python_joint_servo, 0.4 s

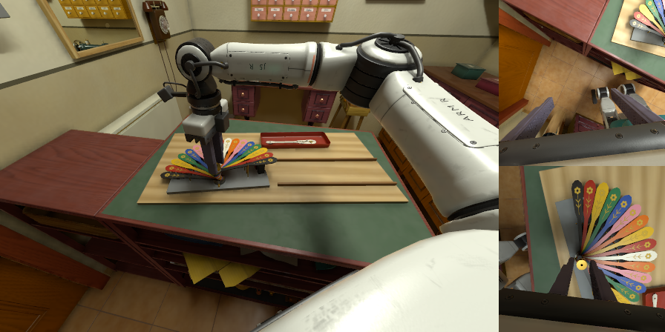R joints 103 22 -96 82 -78 91 -170, 507 -91 94, 0 0 -100, 76 -66 0, 34. L joints -16 133 41 98 -46 99 -147, 382 308 291, 0 0 -100, 0 -100 0, 128. Torso joints 318. Base. Head -24 44. Camera 145 -33 430, 66 -29 -69, -41 -91 0
right.servo_j([1.793, 0.390, -1.672, 1.436, -1.362, 1.580, -2.962])
right.gripper.move(0.034)
left.servo_j([-0.288, 2.326, 0.713, 1.707, -0.807, 1.721, -2.560])
left.gripper.move(0.128)
torso.move(0.318)
base.move(0.000, 0.000, 0.000)
head.move(-0.417, 0.768)

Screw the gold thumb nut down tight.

right.servo_j([1.794, 0.390, -1.673, 1.436, -1.361, 1.580, -2.954])
right.gripper.move(0.020)
head.move(-0.415, 0.767)
